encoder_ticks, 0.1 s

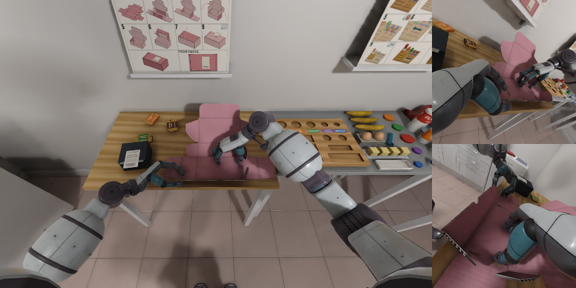R joints 39 27 -36 95 71 -82 -53, 576 -59 23, -8 2 -100, 0 100 2, 70, tips 21 12 153, 30 103 155, 6 103 154. L joints -3 40 -12 110 97 -33 5, 478 158 43, -4 -91 -41, -100 4 1, 30, tips 21 -33 153, 30 -83 155, 6 -83 154. Torso joints 547. Base. Head 0 52. Camera 130 1 719, 62 0 -79, 0 -100 0
2487,2356,1639,3126,2853,1117,1446,70,21,12,153,30,103,155,6,103,154,2011,2504,1913,3298,3156,1673,2106,30,21,-33,153,30,-83,155,6,-83,154,547,0,0,2048,2048,2639

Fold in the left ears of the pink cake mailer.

2483,2354,1642,3111,2862,1121,1432,69,21,13,153,30,103,155,6,103,155,2042,2493,1881,3295,3113,1686,2144,30,21,-33,153,30,-83,155,6,-83,154,546,0,0,2048,2047,2640
